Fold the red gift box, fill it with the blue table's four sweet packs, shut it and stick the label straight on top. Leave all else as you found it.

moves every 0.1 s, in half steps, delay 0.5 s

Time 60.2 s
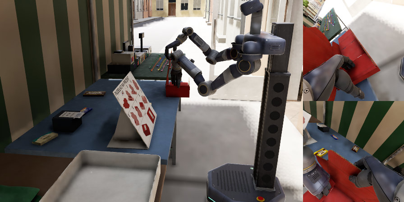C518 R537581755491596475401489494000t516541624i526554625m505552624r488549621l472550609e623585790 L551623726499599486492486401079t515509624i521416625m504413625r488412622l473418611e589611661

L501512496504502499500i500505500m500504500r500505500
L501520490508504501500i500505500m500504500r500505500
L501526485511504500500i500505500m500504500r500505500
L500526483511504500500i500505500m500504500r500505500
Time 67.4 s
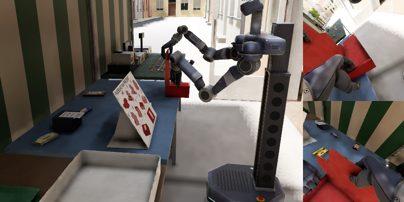C518 R531580755500596473400499495000t516541624i522554625m504552625r487548621l472550609e616580788 L549617712503600501495502400047t515482624i521419626m504421626r488423622l472421609e589617653

L487486466504470482500
L480482472506470483500
L474480478508470484500
L468478482510470484500
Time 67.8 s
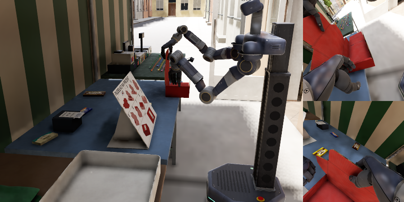C518 R531580755500596474400498496000t516541624i521554625m504552625r487548621l472550609e616580788 L548615703516599505518502402044t515482624i521423626m504423625r488423622l472421609e589619651

L467478486510472484500
L467476486510472484500
L467476486510470484500
L467478486510470484500
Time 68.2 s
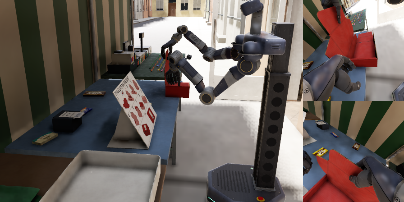C518 R531580754499596474400498495000t515541624i519554625m504552625r487548621l472550609e616580788 L543610697528595516543503410044t515482624i521424625m504423625r488423622l472421609e588619649

L467478486512470485500
L463478489511470487500
L459484496513470488500e495488509
L454490505515472488500
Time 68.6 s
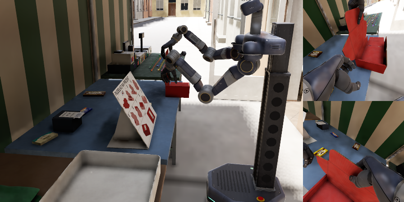C518 R531580754499596474400498495000t515541624i519554625m504552625r487548621l472550609e616580788 L537606694534590528560503420044t515482624i521424625m504423625r488423622l472421609e585616650

L451496512517472489500
Rt496527487i500479489m500494497r502495498 L448500516519472490500
L447502517518472491500
L448502526518472491500
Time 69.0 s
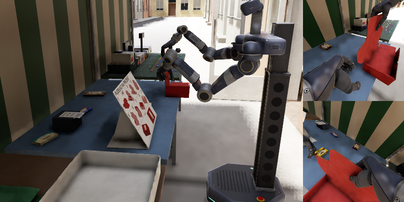C518 R531580754500597474400498495000t515541624i519554625m504552625r487548621l472550609e616580788 L528601693535583544577501437044t515482624i521424625m504423625r488423622l472421609e584614650

L451504538518472491500
L468502555513476492500
L494500576508488496500
R501516503501500496500 L510500580502496501500
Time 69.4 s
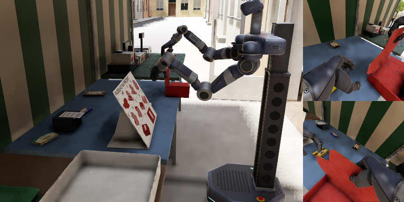C518 R531580755499597474400498496000t515541624i521554625m504552624r488549621l472550609e616580788 L515600697529571564590502457044t515482624i521424625m504423625r488423622l472421609e584612652

L514500569
L518498540
L530500506
L541502485
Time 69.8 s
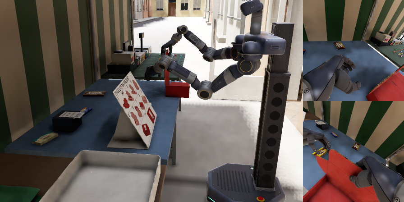C518 R531580755499597474400498496000t515541624i521554625m504552624r488549621l472550609e616580788 L509600709524564573595500469044t515482624i521424625m504423625r488423622l472421609e586612656

L553500483
L558500493
L560500510
L555500530t499505500e534516512
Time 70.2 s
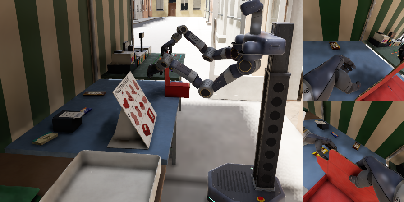C518 R531580755500597474400499496000t515541624i521554625m504552624r488548621l472550609e616579788 L514600718523565573595501470044t515482624i521424625m504423626r488423622l472421609e589613659

L545502548e529508519
Rt497527487i498481491m501495498l503498499 L529502555t502505501
R502514501 L516500557t504505501
L508498543
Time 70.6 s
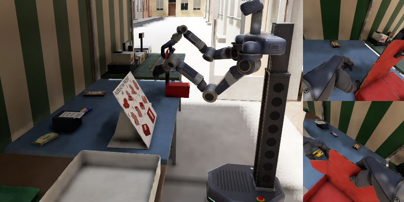C518 R531580755500597474400499496000t515541624i521553625m504552624r488549622l472550609e616579788 L525600717522565573595501470040t515479624i521424625m504423625r488423622l472421609e596619659

Rt499530486i498485492l502495498 L505498523t507504501
Lt508504501
Lt509504501
Lt510504501
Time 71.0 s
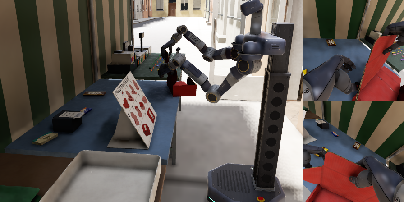C518 R531581755501597475400500495000t513539624i522550624m504552625r487552623l473554610e616579788 L532601727523565573595501470043t510482624i521424625m504423626r488423622l472421609e601620662

hold
Rt502531486 L504496506503496499500t505496500i500505500m500505500r500505500l500506500
L503496510504492495500t503495500
L502498513505490493500t503495500i500505500m500505500r500505500l500506500
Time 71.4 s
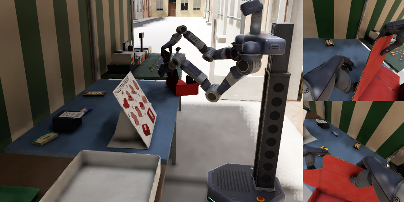C518 R532581755502597475400500494000t512538624i519550624m505552625r487552623l472554610e616579788 L532601729523565573595501469044t511482624i521424625m504423625r488423622l472421609e601619663

L499500515505488493500t502496500i500505500m500506500r500505500l500506500
L499500515505488491500t502497500i500505500m500505500r500505500l500505500
L500500513505488491500t502497500i500505500m500506499r500505500l501505500
Rt503531486i501486493m500496498r501491495l502494498 L500500513505488493500t502498501i500505500m500506500r500505500l501505500
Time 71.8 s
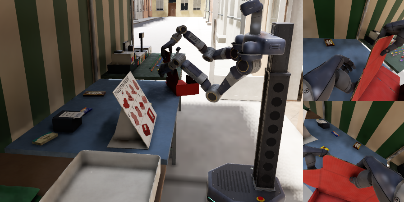C518 R532581755502597474400500494000t512538624i518550624m505552625r487552623l472554610e616579788 L532601730522563574596499473034t513477624i521428625m504428626r488428622l472427609e602619663

L500500513505486493500t502498501i500505500m500505500r500505500l500505500
Rt504531486i500487494 L502500511504488495500t502497500i500505500m500505500r500505500l500504500
Ri498489495l503493498 L502500507t502496500i500505500m500505500r500505500l500504500
Lt501496500i500505500m500505500r500505500l500505500
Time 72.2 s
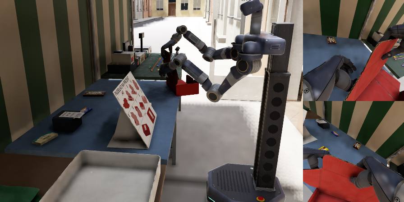C518 R532581755502597474400500494000t512538624i518550624m505552625r487552623l472554610e616579788 L531601733519560578598495480022t513471624i521434625m504434625r488433622l472432609e603619665

Lt501497500i500505500m500505500r500505500
Rt504531486i498489494l503493497 Lt501496500i500505500m500505500r500505500l500505500
Li500505500m500505500r500505500l500505500
Ri499488494 Lt500497501i500505500m500504500r500505500l500504500
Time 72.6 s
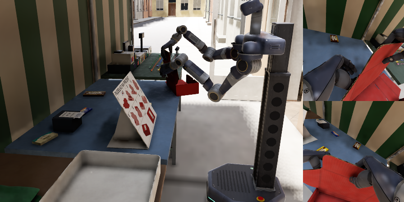C518 R532581755501597474400500494000t513538624i522550624m504552625r486552622l471554610e616579788 L531601735516557581599492486011t514466624i521440625m504441625r488439622l472438609e605620665

Rt505531486 Lt500497501
Ri501487494 Lt500497500
Lt501493497i499505498m500502499
Ri502486493 Lt502487495i499508497m500504498
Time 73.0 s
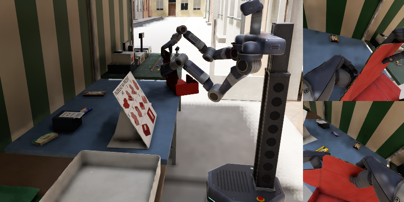C518 R531581755501597474400500494000t512538624i519550624m504552625r486552622l471554610e616579788 L531601735516557581599492487000t515461624i521446626m504447626r488446622l472445609e605620665

hold
Lt502495498i500504498m500502499
Lt501499500i500503499m501500500
Lt501499499m501501500
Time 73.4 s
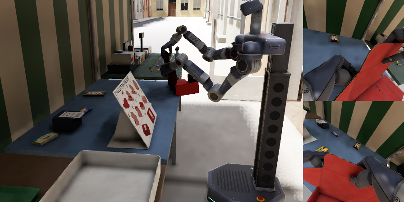C518 R532581755501597474400500494000t512539624i517551624m504552625r486552622l471553610e616579788 L531601735516557581599492487000t514458624i521449626m504450625r488449622l472447609e605620665

Lt501498499
hold
hold
hold
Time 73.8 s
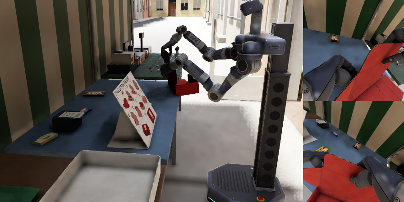C518 R532581755501597474400500494000t512539624i518550624m504552625r486552622l471553610e616579788 L531601735516557581599492487000t514457624i521448626m504450625r488449622l472447609e605620666

Rt507531486i502487494m500497498
hold
Ri500488494
Ri498491496
hold
Ri500488495m500497499 L501498498t501498499i500502499m500501499
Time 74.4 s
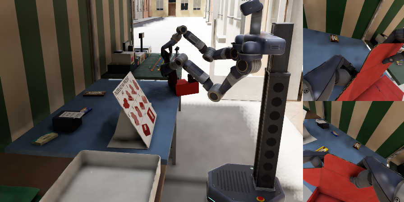C518 R532581755501597474400500494000t513539624i519550624m504552625r486552622l471553610e616579788 L531601735516557581599492487000t514458624i521448626m504450626r488449622l472447609e605620666

R499506496i500489495 L496498494499502502500t501504500i500496500m500494500r499494501l499494501
R499504496 L487498489499504502500t500516501i501485501m499484501r500487501l499487501
R499502497 L478498484499504504500t500524501i500478500m500476500r500476501l500479500
R499498497502502501500i498490495 L473496480498506506500t500523500i499481499r500482499l501482499
R499494497m500496498 L471496479498508506500t501516499i499489499m500489499l501489499
